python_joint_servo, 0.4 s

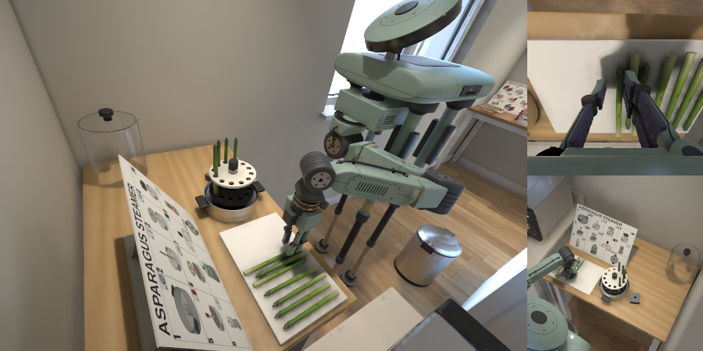R joints -92 97 77 115 -100 -96 -28, 599 238 891, 6 0 -100, -5 100 0, 26. Torso joints 605. Base. Camera 925 543 1423, -45 -67 -59, -87 47 12
arm.servo_j([-1.602, 1.688, 1.341, 2.013, -1.751, -1.672, -0.489])
arm.gripper.move(0.026)
torso.move(0.605)
base.move(0.000, 0.000, 0.000)

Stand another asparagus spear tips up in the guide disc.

arm.servo_j([-1.600, 1.667, 1.365, 2.034, -1.724, -1.657, -0.506])
